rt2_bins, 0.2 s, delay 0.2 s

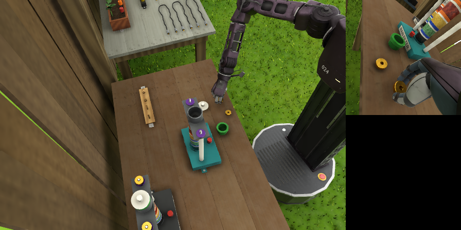R 398 -286 43, 0 0 -100, 80 60 0, 23, tips 13 20 104, 20 55 106, 6 56 105, -8 34 51, -17 33 46. Base. Camera 826 369 1099, -13 -54 -83, -91 39 -10

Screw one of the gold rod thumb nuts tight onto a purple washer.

0 136 132 141 128 128 134 228 128 128 128 128 128 128 128 128 128 128 128 127 128 128 128 128 128 128
